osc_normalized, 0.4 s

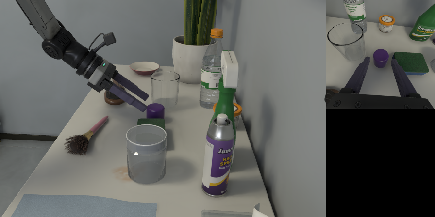R 486 -48 57, 60 -54 -60, -67 -74 0, 54. Camera 61 -607 388, 59 67 -45, 75 -66 1

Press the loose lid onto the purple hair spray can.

[0.124, -0.112, -0.141, 0.000, 0.000, 0.000, -0.35]
